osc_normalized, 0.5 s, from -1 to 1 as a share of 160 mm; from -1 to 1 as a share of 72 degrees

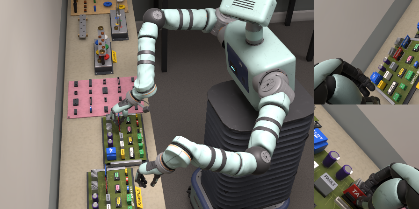R 607 -30 871, 8 -1 -100, 98 -19 8, 0, tips 13 36 104, 20 45 105, 5 46 105. L 618 417 1024, 0 0 -100, -90 44 0, 10, tips 13 -28 105, 18 -51 105, 4 -51 106. Base. Camera 868 1273 2160, -23 -71 -67, -95 31 0

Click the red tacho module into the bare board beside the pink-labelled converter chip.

[-0.004, -0.003, -0.027, -0.009, -0.020, -0.001, 1.00, 0.000, 0.000, 0.000, 0.000, 0.000, 0.000, 0.000, 0.000, 0.000, 0.000, 0.000, 0.000, 0.000, 0.000, 0.000, 0.75, 0.000, 0.000, 0.000, 0.000, 0.000, 0.000, 0.000, 0.000, 0.000, 0.000, 0.000, 0.000]
